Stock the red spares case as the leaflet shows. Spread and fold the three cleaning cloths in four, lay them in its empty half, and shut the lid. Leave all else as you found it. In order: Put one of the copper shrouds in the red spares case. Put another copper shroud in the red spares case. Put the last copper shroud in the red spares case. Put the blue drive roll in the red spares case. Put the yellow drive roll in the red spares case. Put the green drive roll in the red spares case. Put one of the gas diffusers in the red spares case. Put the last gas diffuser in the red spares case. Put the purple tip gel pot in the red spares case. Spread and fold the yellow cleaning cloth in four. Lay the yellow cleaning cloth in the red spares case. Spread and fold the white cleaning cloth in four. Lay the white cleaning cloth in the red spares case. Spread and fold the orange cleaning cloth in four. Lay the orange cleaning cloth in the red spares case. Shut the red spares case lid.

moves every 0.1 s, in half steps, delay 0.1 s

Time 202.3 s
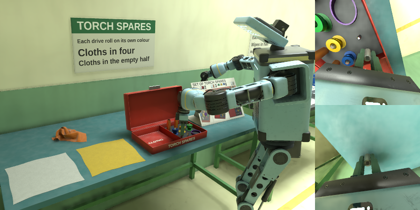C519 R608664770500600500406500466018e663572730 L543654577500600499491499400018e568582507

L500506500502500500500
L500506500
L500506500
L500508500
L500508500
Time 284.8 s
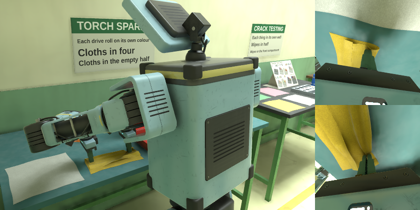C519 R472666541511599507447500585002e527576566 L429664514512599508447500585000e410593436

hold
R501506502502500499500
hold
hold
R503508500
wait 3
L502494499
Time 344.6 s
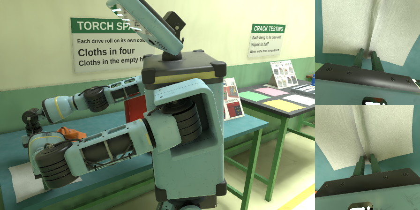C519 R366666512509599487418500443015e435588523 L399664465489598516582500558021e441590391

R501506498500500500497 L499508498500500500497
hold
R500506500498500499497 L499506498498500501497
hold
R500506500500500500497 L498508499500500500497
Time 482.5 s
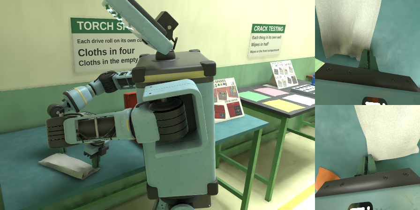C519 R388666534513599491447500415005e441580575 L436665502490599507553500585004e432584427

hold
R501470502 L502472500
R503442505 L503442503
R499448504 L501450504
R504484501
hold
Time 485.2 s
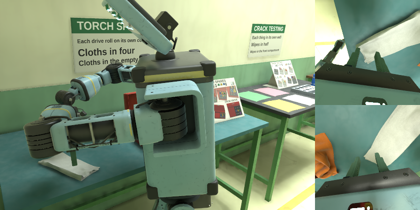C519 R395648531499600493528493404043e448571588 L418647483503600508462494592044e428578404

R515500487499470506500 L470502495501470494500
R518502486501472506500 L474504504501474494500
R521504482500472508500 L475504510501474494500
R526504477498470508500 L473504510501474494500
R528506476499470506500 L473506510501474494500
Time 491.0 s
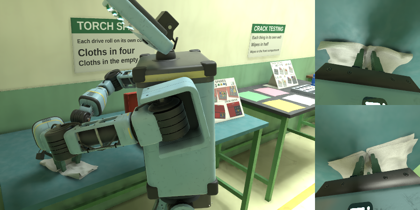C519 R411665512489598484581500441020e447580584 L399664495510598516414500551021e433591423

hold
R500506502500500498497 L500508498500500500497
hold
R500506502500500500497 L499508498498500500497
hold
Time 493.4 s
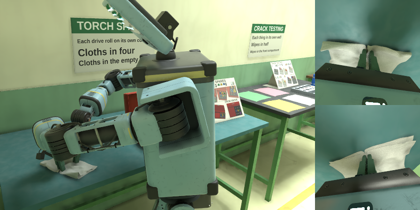C519 R411665512488598484581500441003e447580584 L399664495510598516414500552009e433591423

L500508498
R500506502
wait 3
R500506502502500499497 L499508498500500498497
L499508498500500498504
L500508498500498500504
R501508502500500500504 L500508498
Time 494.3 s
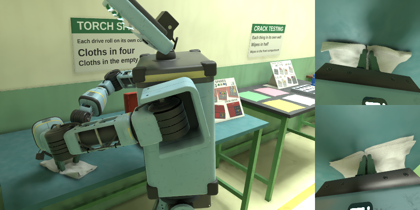C519 R411665512489598485581500441002e447580584 L399664496510598517414500552008e433591423

L500508498498500500500
R501506502
hold
hold
R501494502 L500496498
R501484502 L500484498
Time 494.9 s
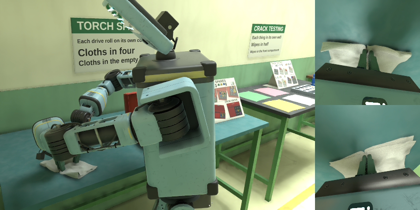C519 R411665512489598484581500441002e447580584 L399664496510598517414500552007e433591423

R498474500 L498474500
R500474500 L498474500500500500504
R502484500 L500486500
L502496500
hold
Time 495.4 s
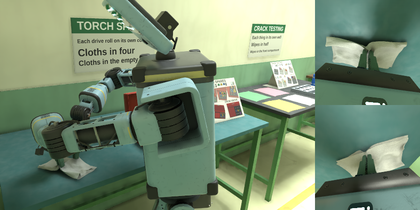C519 R411660512489598485581500441002e447578585 L399659495510598516414500552006e432588422

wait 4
L500502500
R500502498 L500504500
hold
R500502500
hold
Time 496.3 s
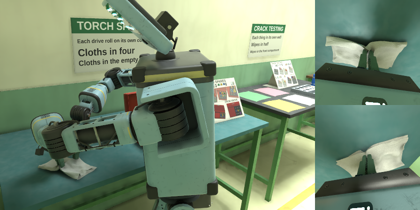C519 R411660512489598485581500441002e447578585 L399659495510598516414500552006e432588422

hold
R500502500500500500531
hold
hold
hold
hold
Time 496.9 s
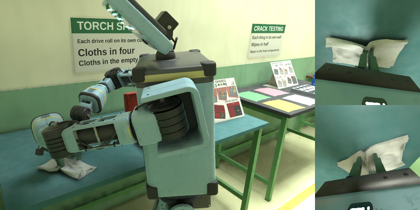C519 R411660512489598485581500441033e447578585 L399659495510598516414500552006e432588422

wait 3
R500506502
R498514501
R498520501
R500520500
R500516500
hold
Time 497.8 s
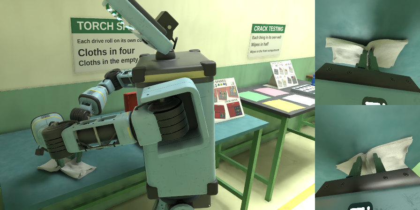C519 R410664512489598485581500441033e447580584 L399659495510598516414500552006e432588422

hold
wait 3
R500498500
hold
hold
hold
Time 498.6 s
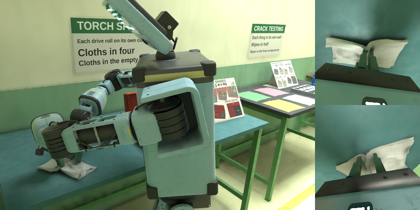C519 R410665512489598485581500441033e447580584 L399659495510598516414500552006e432588422

R500502500500500500494
R500504500
R500504498500500500494
hold
R500500500500500500494
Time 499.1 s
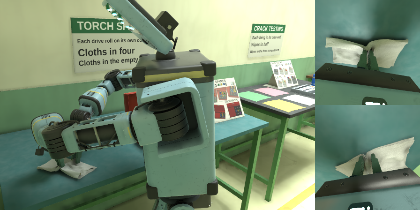C519 R410665512489598485581500441021e447580584 L399659495510598516414500552006e432588422

hold
R500500500500500500495
hold
R500500500500500500497
hold
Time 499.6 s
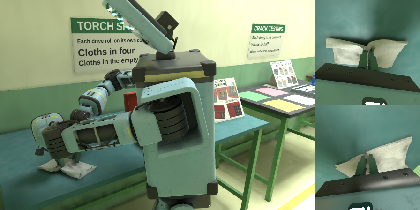C519 R410665512489598485581500441005e447580584 L399659495510598516414500552006e432588422

R500500500500500500497
hold
hold
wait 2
R500482500 L500488500500500500492
R500464500 L500476500
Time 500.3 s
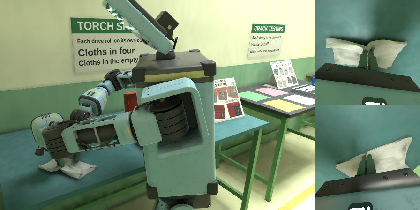C519 R411665512489598485581500441003e447580584 L399659495510598516414500552006e432588422

R500456500 L500468500502502499500
R500458500500500500500 L502470500
R500456500500502502500 L500466500502502500500
R500454500 L498458500501502502500
R500454500501502502500 L500452500501502502500
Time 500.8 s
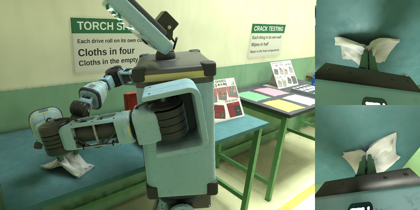C519 R410653512487598485580501440003e448575586 L399651495510598518415499553002e430584420

R500456500501502504500 L502454500501502502500
R500456500501502504500 L500454500503502503500
R500454500501502502500 L500454500
R500454500501502502500 L498454500501502502500
R500454498501502502500 L499454498501502502500
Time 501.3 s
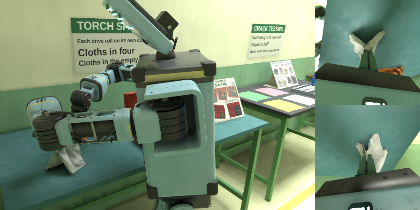C519 R410640512484598486579504439003e449569588 L399638495508598520416496554002e429578416

R500454484503502505500 L499454485503502503500
R497456470505502505500e479472476 L497456470505500505500
R497456462505502505500e474470469 L495456462505500505500
R497454460503502505500 L495456462505500505500
R499456463502502507500 L496456464503500505500
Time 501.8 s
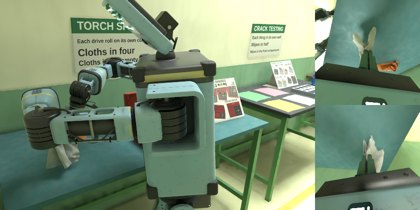C519 R410629507480597489578509437003e445563585 L399627490504597522417491555002e427572407

R498456465502502507500 L496454464502500507500
R497456462502502507500 L497454462502500507500
R496458464503502505500 L498460465503500505500
R499474477503502503500 L499476479
L499492494
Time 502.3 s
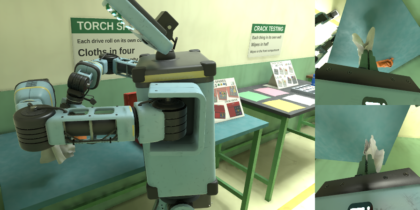C519 R409617496474596492576515436003e440556576 L398614479499597526417485554002e428566395

hold
hold
hold
hold
L499498498
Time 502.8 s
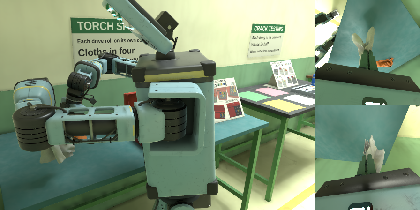C519 R409616496474596493575516436003e439555575 L398614479499597525417485554002e428566394

hold
hold
hold
hold
hold
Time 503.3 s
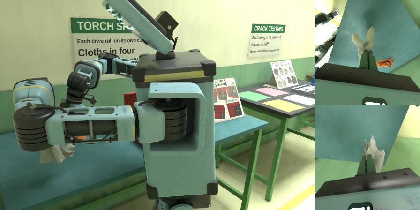C519 R409616496474596493575515436003e439555575 L398614479499597526417485554002e428566394

hold
hold
hold
hold
hold
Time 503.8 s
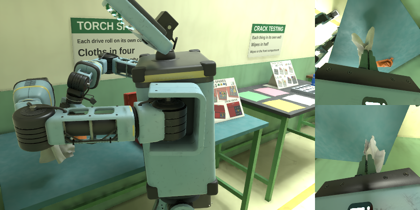C519 R409617496474596493575515436003e439556575 L398614479499597526417485554002e428566394

hold
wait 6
B497498498
B490494494
B481489489
L505498503500500502500 B472485483
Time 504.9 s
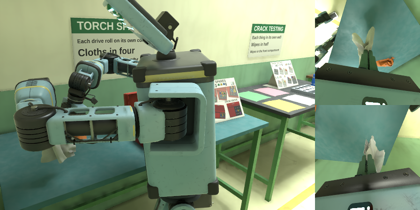C519 R411617498474596493575515435003e442555576 L400614482500597526418485555002e429566396

L507496504 B465480479
B458476475
B452473471
B447472468
B443470466
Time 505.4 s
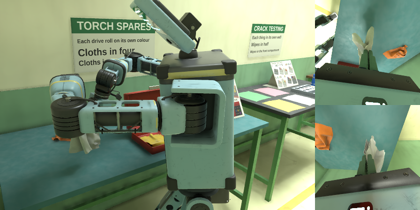C519 R437617519474596495568515429003e471556592 L424614504502597526423485562002e443566413

B441468465
B440467464
B440467464
B441468465
B443470466
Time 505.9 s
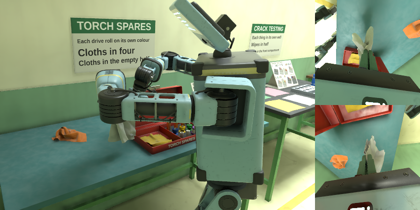C519 R477617545473596499558515420003e520555613 L463614531505597525432485572002e469566439

B447472468
B453474471
B459477475
B465480479
B473484484
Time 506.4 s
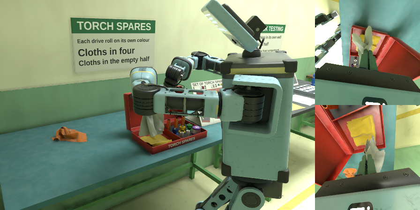C519 R510616560473596502550516415003e564555625 L494613548507597524440485579002e494566458

B481489489
B490495494
hold
hold
hold
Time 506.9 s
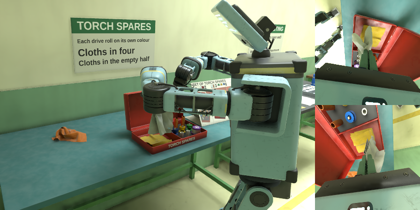C519 R522616565473596503547516413003e579555627 L506613553508597524443485581002e502566463

hold
hold
hold
hold
hold
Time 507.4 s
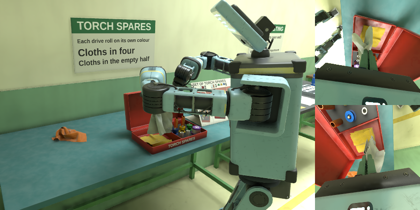C519 R522616565473596503547516413003e579555627 L505613553508597524443485581002e502566463

hold
hold
hold
hold
hold
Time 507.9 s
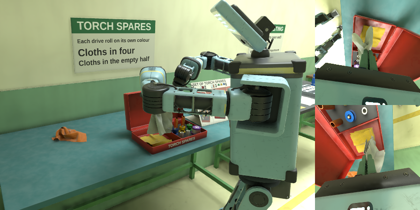C519 R522616565473596503547516413003e579555627 L505613553508597524443485581002e502566463

hold
R519506477495500497500 L519508477496500499500
R540514454491498495500 L540516456493500495500
R548518443491498495500 L549520445491500493500
R545518445491498493500 L547518447491502493500
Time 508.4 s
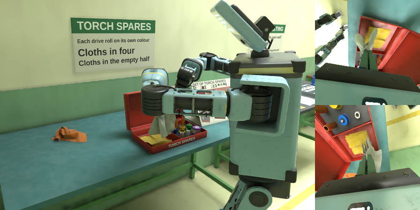C519 R526618560475597500547512413003e578557627 L509615549510597522443487581002e501566460

R534524457491498493500 L535524459491502493500
R524530468493498495500 L524532468493500493500
R520536473493498495500 L518536473493500495500
R517536475493498495500 L517536477493500497500
R510540486491498495500 L510540486491500495500
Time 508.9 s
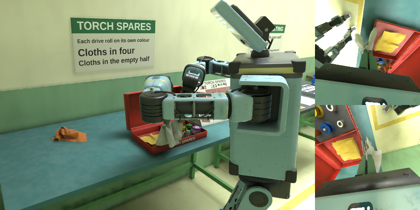C519 R534625549480598493549504413003e574562624 L518623538515598515443496582002e501570453

R500542500491500493500 L502542498491500493500
R486532518491500493500 L488532518491500493500
R478516531493498495500 L478516531493500495500
R473506538493496497500 L475506538493500495500
R473506538493498497500 L475508538495500497500
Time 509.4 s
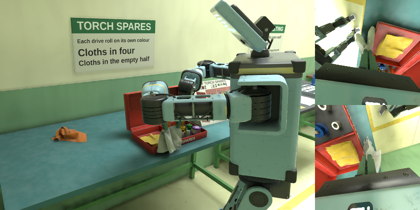C519 R533634552486598485551494414003e577568626 L516631540521598507443506582002e502574459

R473510538 L475512538498500498500
R473514538 L473516536
R473516538 L473516536
R475518538e507500505 L475518536
R476518534502500502500 L478520533
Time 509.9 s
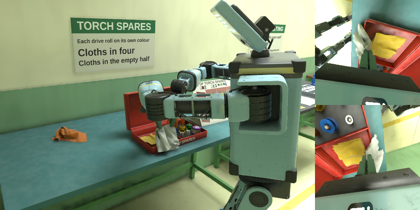C519 R525637562487598482551491414003e581570629 L509635551522597505443509582002e505576471

R478518529505500503500 L480520529502500502500
R480520529505500503500 L480520527505500503500
R482520527 L481520525505500503500
R488512516502500502500 L488512516
hold
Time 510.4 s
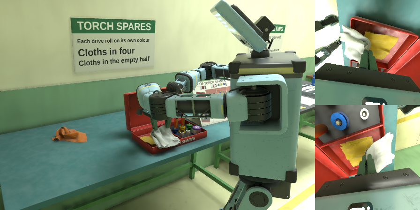C519 R520643570485598485551494414003e582571630 L504640558520598508443506582002e508578479

L500500500
hold
R500500500
hold
R497504505 L497502505500500502500
R488510516502500502500 L488510514503500504500
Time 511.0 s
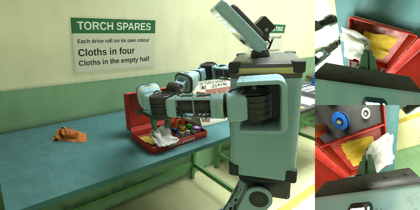C519 R520643570485598485552495414003e582571630 L504640559520598508443505582002e509578480

R481518525505500503500 L481518523505500503500
R478520527505500503500 L479522525507500503500
R477520525507500503500 L479520525507500505500
R479520525507500505500 L479520525507500505500
R481522525507500505500 L481524525505500505500
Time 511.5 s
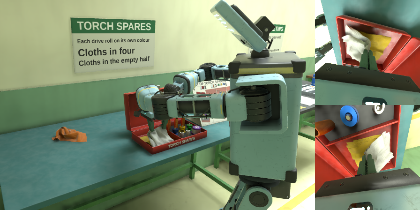C519 R515647576483598489552499414003e582573629 L499644564517598512442500582002e511580484

R481524525505500503500 L481524525505500503500
R481522525507500505500 L483524525507500505500
R483522523509500507500 L483522523509500507500
R485520520509500507500 L485522520509500507500
R485522520509500507500 L484522518509500507500
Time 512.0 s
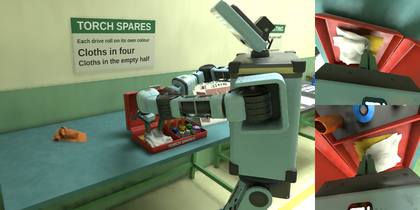C519 R510653582478597495552507415003e581575628 L494651571513598518443492582002e516583491

R488520518509500505500 L488518518509500507500
R493510509505500503500 L493510511
hold
hold
R502500500
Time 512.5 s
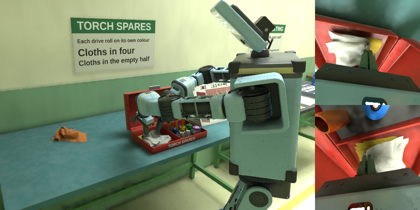C519 R508657586474597500551514415003e581577628 L492654574509597523443485581002e518585493

R500502502502502500500 L500502500
R498506502504502501500 L498508502502500500500
R498508502505502503500 L498512502504500501500
R498508502505504505500 L498514502507500503500
R499506504505502505500 L498512502
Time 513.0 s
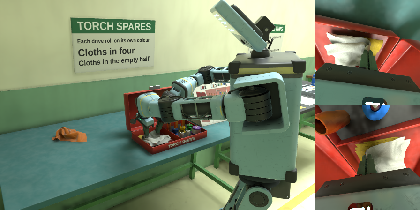C519 R508658586473596503550517415003e580577627 L491656575508596525443484581002e518586493

R498504502 L498506502502500502500
hold
hold
hold
R500500500502502500518 L500500502502500502520
L498500502503500504500
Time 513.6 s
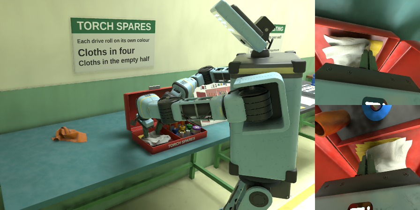C519 R507659587471596505549519415003e580578627 L491657575507596527443481580002e518587492

R498500500502500502500
L498500502502500502500
R497500505504500501500 L497498507505500503500
R493498509505502503500 L493498509505500503500
R492496511505502505500 L492496511505500503500
